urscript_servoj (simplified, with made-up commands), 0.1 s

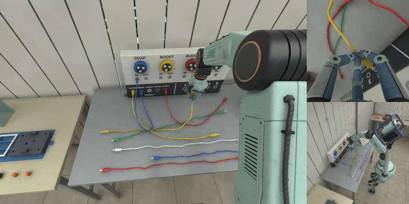R joints 7 31 87 1 51 -12, 551 -73 119, 6 -2 -100, 100 8 5, 0, tips 0 -8 145, 11 4 148, -5 2 147. Torso joints 278. Base. Head -6 49. Camera 50 202 676, 66 -7 -75, -10 -99 0
servoj([0.1260, 0.5440, 1.5190, 0.0104, 0.8879, -0.2069])
rq_move(254)
set_thumb([0.000, -0.008, 0.145])
set_index([0.011, 0.004, 0.148])
set_middle([-0.005, 0.002, 0.147])
set_torso([0.278])
set_base([0.000, 0.000, 0.0000])
set_head([-0.1020, 0.8510])

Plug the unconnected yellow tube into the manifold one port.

servoj([0.1176, 0.6353, 1.4465, 0.0204, 0.8505, -0.3359])
rq_move(249)
set_thumb([0.000, 0.003, 0.139])
set_index([-0.009, -0.005, 0.135])
set_middle([0.013, -0.007, 0.134])
set_base([0.000, 0.000, -0.0001])
